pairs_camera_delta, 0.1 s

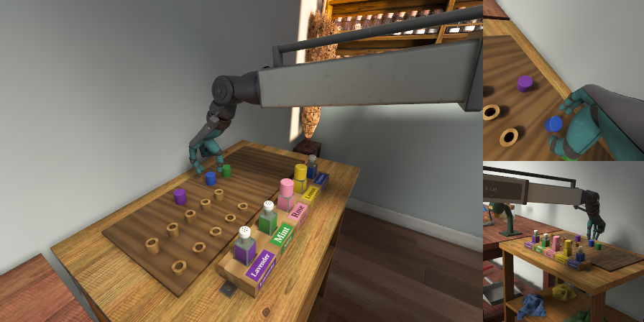R -94 21 639, 20 90 38, -91 3 42, 50, tips 15 15 122, 24 80 123, 7 80 122, -9 31 79, -18 32 70. Camera 367, -2 -89 -46

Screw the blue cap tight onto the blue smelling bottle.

position x=+0 y=+12 z=+5 rotation rx=+0.3 ry=-0.2 rz=+0.3 grip=-8 thumb thumb_x=+0 thumb_y=+4 thumb_z=+0 index index_x=+0 index_y=-6 index_z=+0 middle middle_x=+0 middle_y=-4 middle_z=+0 ring ring_x=+0 ring_y=+0 ring_z=+0 little little_x=+0 little_y=+0 little_z=+0
